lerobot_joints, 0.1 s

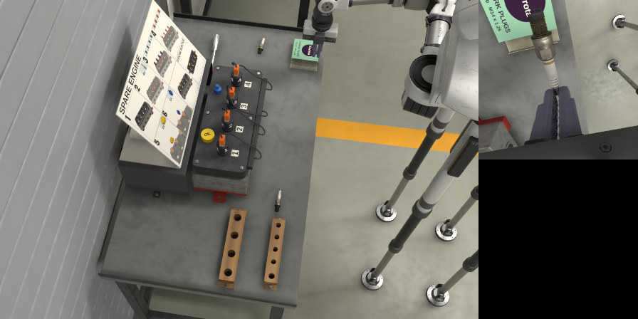R joints 96 94 -90 116 101 -86 102, 585 -238 138, -2 14 -99, -99 -13 0, 4. Torso joints 643. Base. Camera 463 1059 1681, 14 -46 -87, -96 -29 0
{"j1.pos": 95.8, "j2.pos": 94.0, "j3.pos": -90.0, "j4.pos": 116.2, "j5.pos": 101.2, "j6.pos": -86.3, "j7.pos": 102.4, "grip.pos": 4, "t1.pos": 642.7, "forward.pos": 0.0, "left.pos": 0.0, "turn_left.pos": 0.0}

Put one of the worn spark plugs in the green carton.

{"j1.pos": 95.3, "j2.pos": 92.1, "j3.pos": -90.3, "j4.pos": 114.2, "j5.pos": 103.3, "j6.pos": -86.7, "j7.pos": 100.9, "grip.pos": 0, "t1.pos": 642.6, "forward.pos": 0.1, "left.pos": 0.0, "turn_left.pos": 0.0}
